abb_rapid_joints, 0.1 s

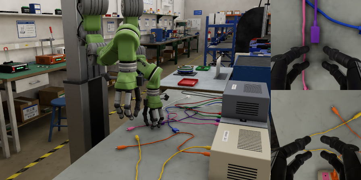R joints 41 -31 83 58 56 -144 -74, 359 -439 190, 0 0 -100, 0 100 0, 18, tips 18 -17 147, 18 17 147, -18 17 147, -18 -17 147. L joints -51 -21 60 48 33 -105 -133, 319 -94 15, 0 0 -100, 80 -60 0, 26, tips 18 21 147, 18 -21 146, -18 -21 147, -18 21 147. Torso joints 799. Base. Camera 723 -1170 487, -40 88 -25, 91 41 -2
T_ROB_R: MoveAbsJ [40.7,-31.0,83.5,58.4,56.5,-143.7,-74.2], vmax, fine, tool0;
T_ROB_R: g_MoveTo 17.9;
T_ROB_R: Set_thumb [18.3,-16.8,146.7];
T_ROB_R: Set_index [18.4,17.1,146.6];
T_ROB_R: Set_middle [-18.4,17.0,146.8];
T_ROB_R: Set_ring [-18.4,-16.7,146.7];
T_ROB_L: MoveAbsJ [-50.7,-21.4,60.4,47.6,32.8,-104.7,-133.2], vmax, fine, tool0;
T_ROB_L: g_MoveTo 26.1;
T_ROB_L: Set_thumb [18.4,21.3,146.9];
T_ROB_L: Set_index [18.4,-20.7,146.5];
T_ROB_L: Set_middle [-18.4,-21.2,146.7];
T_ROB_L: Set_ring [-18.4,21.1,146.8];
Set_torso [799.5];
Set_base [0.0,0.0,0.0];

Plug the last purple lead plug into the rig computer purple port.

T_ROB_R: MoveAbsJ [40.7,-30.8,83.4,58.2,56.5,-143.7,-74.2], vmax, fine, tool0;
T_ROB_R: g_MoveTo 17.8;
T_ROB_R: Set_thumb [18.7,-17.4,147.1];
T_ROB_R: Set_index [18.4,17.7,146.8];
T_ROB_R: Set_middle [-18.4,16.7,146.7];
T_ROB_R: Set_ring [-18.4,-16.6,146.7];
T_ROB_L: MoveAbsJ [-48.6,-23.2,60.8,49.1,32.8,-104.7,-135.4], vmax, fine, tool0;
T_ROB_L: g_MoveTo 26.8;
T_ROB_L: Set_thumb [18.4,22.1,147.1];
T_ROB_L: Set_index [18.4,-21.2,146.7];
T_ROB_L: Set_middle [-18.4,-22.1,146.8];
T_ROB_L: Set_ring [-18.4,21.0,147.0];
